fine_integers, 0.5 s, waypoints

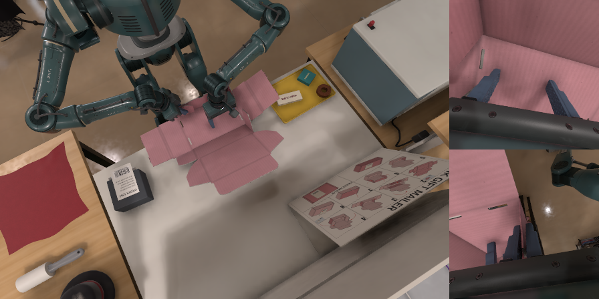R 345 -38 901, 3 46 -89, -100 6 0, 8. L 446 78 877, 15 -1 -99, 0 -100 1, 80. Base. Camera 845 -88 1826, -29 11 -95, 48 87 -4
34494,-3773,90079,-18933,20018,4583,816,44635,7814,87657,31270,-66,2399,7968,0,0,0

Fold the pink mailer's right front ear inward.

35431,1585,90063,-19796,19236,4928,0,44744,13873,86858,31209,1153,2252,7988,-1,-3,0
